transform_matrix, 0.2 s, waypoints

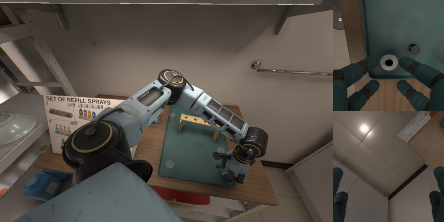R 536 -190 354, 0 0 -100, 0 100 0, 112, tips 19 -66 131, 19 66 131, -19 66 131, -19 -66 131. L 435 93 64, 0 0 -100, 70 72 0, 25, tips 18 21 131, 19 -20 131, -19 -20 131, -19 20 131. Base. Head 55 43. Camera 102 68 610, 42 60 -68, 82 -58 0
right matrix: -1.000 0.000 -0.002 0.536 0.000 1.000 -0.001 -0.190 0.002 -0.001 -1.000 0.354; gripper: 0.112; thumb: 0.019 -0.066 0.131; index: 0.019 0.066 0.131; middle: -0.019 0.066 0.131; ring: -0.019 -0.066 0.131
left matrix: -0.715 0.699 0.001 0.435 0.699 0.715 -0.002 0.093 -0.002 -0.001 -1.000 0.064; gripper: 0.025; thumb: 0.018 0.021 0.131; index: 0.019 -0.020 0.131; middle: -0.019 -0.020 0.131; ring: -0.019 0.020 0.131
base: 0.000 0.000 0.000
head: 0.957 0.751

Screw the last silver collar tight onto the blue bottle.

right matrix: -1.000 0.000 -0.001 0.537 0.000 1.000 0.000 -0.190 0.001 0.000 -1.000 0.354
left matrix: -0.715 0.699 0.002 0.436 0.699 0.715 -0.004 0.093 -0.004 -0.001 -1.000 0.063; index: 0.019 -0.021 0.131; middle: -0.019 -0.020 0.132
base: 0.000 0.000 -0.001
